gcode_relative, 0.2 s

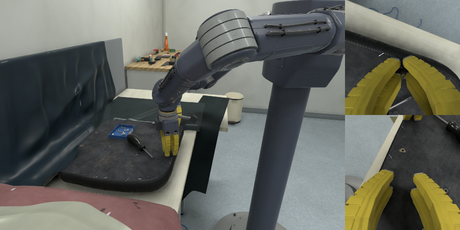R 521 3 95, 1 77 -64, 100 1 2, 31. L 529 202 86, -5 -1 -100, -23 97 0, 3. Camera 548 957 563, -3 -92 -39, -100 3 1

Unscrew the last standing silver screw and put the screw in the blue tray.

T1 G91 G1 X0.0 Y0.0 Z0.0 A0.0 B0.0 C0.0 S29.9
T2 G91 G1 X3.3 Y-5.0 Z0.2 A0.3 B-0.2 C25.0 S0.3
